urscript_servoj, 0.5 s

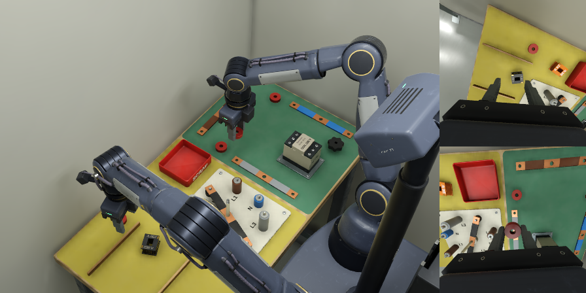R joints 1 30 17 89 -30 69 24, 496 -174 148, 1 0 -100, 5 -100 0, 34. L joints -7 33 -4 79 -19 71 27, 534 227 156, 0 -1 -100, 30 -95 1, 52. Torso joints 507. Base. Camera -159 708 1458, 39 -48 -78, -78 -63 -1
servoj([0.0230, 0.5301, 0.2994, 1.5587, -0.5304, 1.2056, 0.4152]) # right
rq_move(175) # right
servoj([-0.1185, 0.5677, -0.0721, 1.3773, -0.3245, 1.2312, 0.4785]) # left
rq_move(135) # left
set_torso([0.507])
set_base([0.000, 0.000, 0.0000])

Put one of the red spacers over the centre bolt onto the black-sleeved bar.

servoj([-0.2023, 0.5211, 0.3355, 1.7194, -0.5177, 1.1550, 0.7226]) # right
rq_move(255) # right
set_base([0.000, 0.000, 0.0004])
